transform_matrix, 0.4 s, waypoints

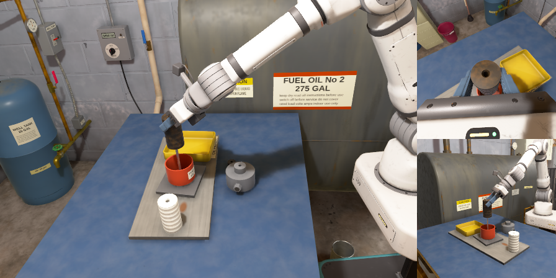R 708 -82 226, 60 -45 -67, -60 -80 0, 48. Camera 592 709 679, 2 -84 -55, -99 4 -9
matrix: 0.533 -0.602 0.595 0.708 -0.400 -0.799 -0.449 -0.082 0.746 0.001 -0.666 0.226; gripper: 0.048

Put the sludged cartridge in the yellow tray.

matrix: 0.504 -0.649 0.571 0.703 -0.432 -0.761 -0.484 -0.111 0.748 -0.003 -0.664 0.257; gripper: 0.039
